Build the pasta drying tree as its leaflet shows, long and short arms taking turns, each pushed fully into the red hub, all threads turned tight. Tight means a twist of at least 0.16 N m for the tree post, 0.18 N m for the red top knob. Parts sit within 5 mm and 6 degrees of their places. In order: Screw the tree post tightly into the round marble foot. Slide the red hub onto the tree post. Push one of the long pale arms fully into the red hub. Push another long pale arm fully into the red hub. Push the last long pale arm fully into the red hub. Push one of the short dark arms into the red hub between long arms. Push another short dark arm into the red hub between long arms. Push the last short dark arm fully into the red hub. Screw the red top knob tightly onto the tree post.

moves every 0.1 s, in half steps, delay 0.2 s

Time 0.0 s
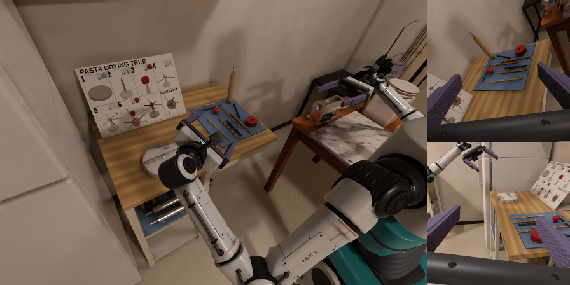C546 R634620443409513461462512592128e724627402 L510613373535533588577543453128e533633273

hold
R500494500 L500494500
R500480500e500482500 L500480500e500482500
R500464500e500464500 L500464500e500464500
R500456500e500456500 L500456500e500456500
R500460500e500458500 L500460500e500458500
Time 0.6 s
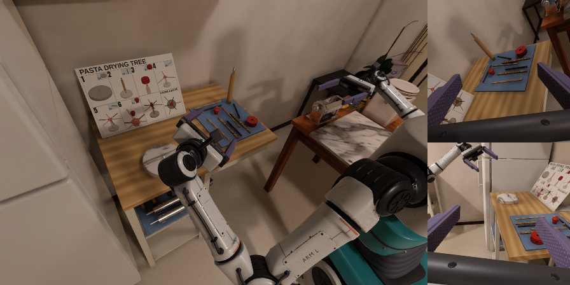C546 R634615443409513461462512592128e724622402 L510608373535533588577543453128e533629273

R500468500e500464498 L500468500e504464499
hold
R500498500 L500498500
hold
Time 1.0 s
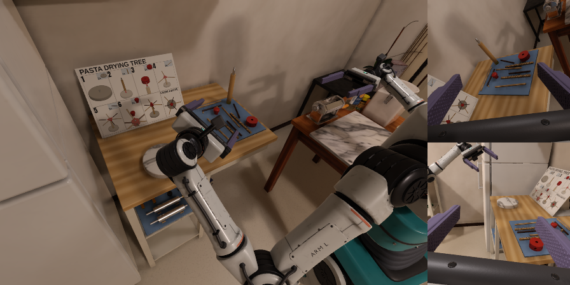C546 R634608443409513461462512592128e724615402 L510601372535533588577543453128e533622273

hold
hold
hold
B500500504
B500500511
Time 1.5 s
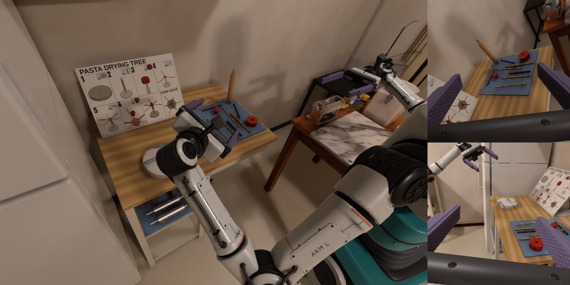C546 R634608443409513461462512592128e724615402 L510601372535533588577543453128e533622273

B499500519
B499500527
L500500498 B499500535
R498500500 B498500543
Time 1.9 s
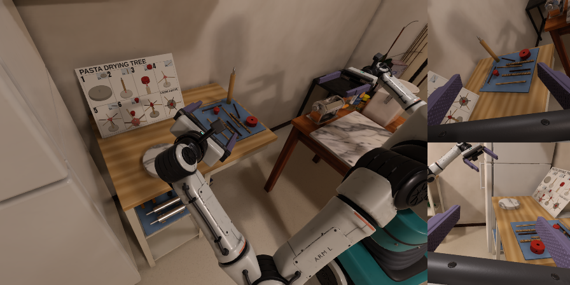C546 R628609442411513457458512590128e719615406 L508601367531533589579543456128e535622266

L500500498 B498500549
B498500555
B498500561
R498500498 B498500567
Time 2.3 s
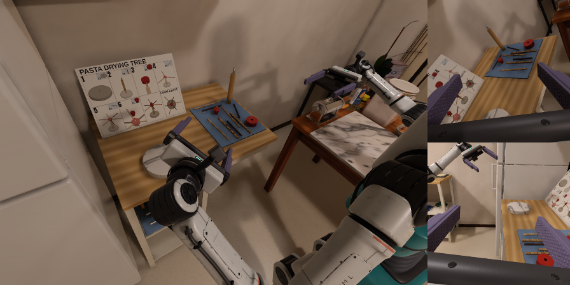C546 R610608437418513445446512583128e704615415 L502601346518533593584543468128e544622250

L500500498 B497500571
B497500575
B497499577
R500500500500500500500 B497499579
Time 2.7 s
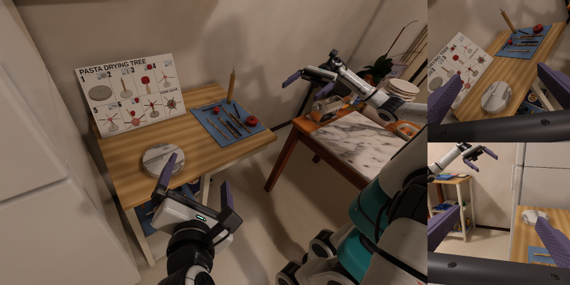C546 R584609426431513429430512570128e681615424 L498601313499533594589543486128e560622228

B497500580
B497500581
B497500580
B497500579
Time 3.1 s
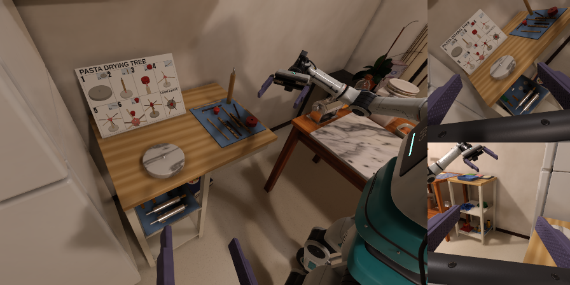C546 R559609406451513414415512550128e652615428 L503601276475533591590543509128e584622208

R500500502 B498500576
B498500573
B497500570
B497500565
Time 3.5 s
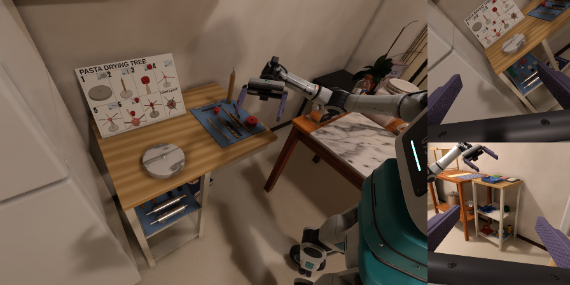C546 R539608381473513405405512528128e625615425 L516601241454533583585543530128e610622195

B498499559
R500500502 B498499553
L498500502 B498500547
B499500540
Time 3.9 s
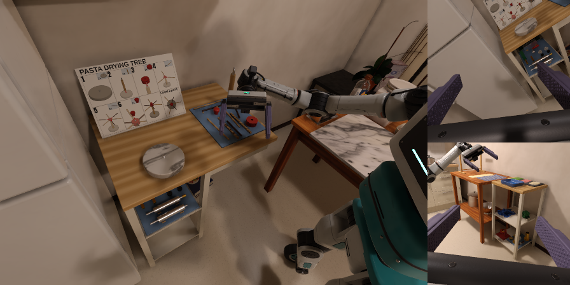C546 R528608358492513401401512509128e605615418 L532601216439533572578543546128e633622189

R500500500 L498500500 B499500532
B499500524
B499500517
R500500502 L498500502 B500500509
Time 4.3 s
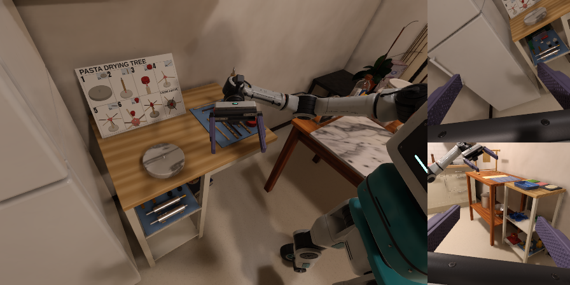C546 R524609343504513401401512498128e594615412 L544601203431533565572543554128e646622188

B504500499
B512500489
B524500479
B535499470
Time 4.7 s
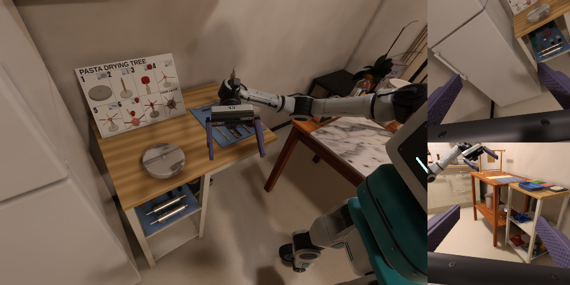C546 R522608342505513401401512497128e592615413 L545601202430533564571543556128e644622188

R496502503 B545498462
L496500503 B553498456
B559498451
B562497447
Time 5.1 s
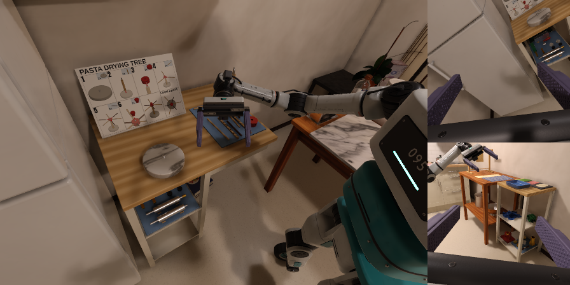C546 R510608357495513401401512507128e585615421 L518601215437533570576543548128e612622192

R500502502 B563497446
L500500502 B562497447
B559497450
B553497455
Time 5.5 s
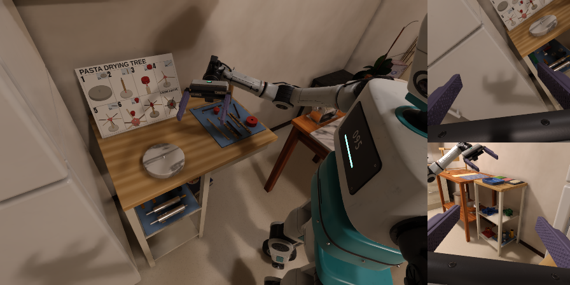C546 R492609383479513403403512523128e577615434 L477601242449533580583543535128e565622204

B545498461
R502498498 B536499469
L504498497 B526500478
B514500488
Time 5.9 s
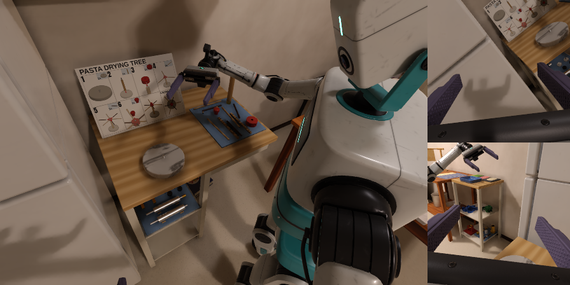C546 R481609407466513407407512535128e573615445 L447602269461533586587543523128e533622218

R501498496 L503498495
hold
R502498498
hold
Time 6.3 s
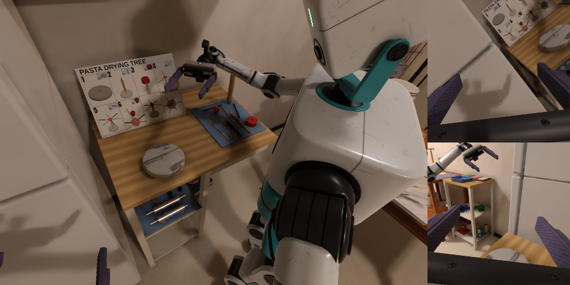C546 R479609412463513408408512538128e572615447 L441601276463533587588543521128e527622221

hold
hold
hold
R505510505507500497500
